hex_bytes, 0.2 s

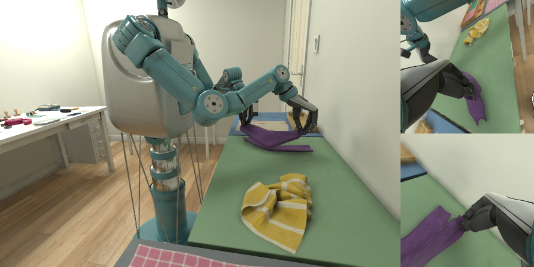R 362 255 769, 0 100 0, 98 0 -21, 0, tips 15 40 125, 21 53 126, 4 51 125. L 175 254 923, 0 100 0, -45 0 89, 0, tips 13 -38 126, 20 -50 125, 4 -49 125. Base. Camera 1132, -2 30 95, 100 6 0

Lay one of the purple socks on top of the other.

887848913800800800FFF80080080080080080080080080077D83A91A800800800FFF800800800800800800800800800800800800
